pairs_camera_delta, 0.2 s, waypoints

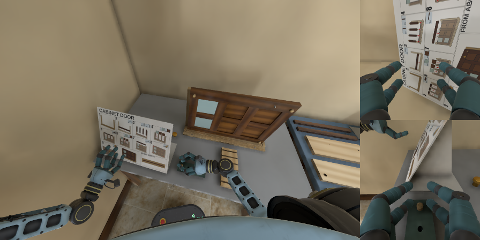R 9 228 637, -91 4 41, 24 -74 62, 23, tips 19 -20 131, 19 20 131, -19 20 131, -19 -20 131. L -300 153 558, 23 -75 62, 0 64 77, 66, tips 18 41 131, 19 -41 131, -19 -41 131, -19 41 131. Base. Camera 1463, 0 -64 -77

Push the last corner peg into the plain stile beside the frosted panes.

R: position x=+0 y=+6 z=+7 rotation rx=+0.0 ry=+0.1 rz=-0.1 grip=+1 index index_x=+0 index_y=+0 index_z=+0 middle middle_x=+0 middle_y=+0 middle_z=+0 ring ring_x=+0 ring_y=+0 ring_z=+0 | L: position x=+0 y=+0 z=+0 rotation rx=+0.0 ry=-0.1 rz=+0.1 grip=-1 thumb thumb_x=+0 thumb_y=+0 thumb_z=+0 index index_x=+0 index_y=+0 index_z=+0 middle middle_x=+0 middle_y=-1 middle_z=+0 ring ring_x=+0 ring_y=+0 ring_z=+0 | base forward=+0 left=+0 turn_left=+0.0
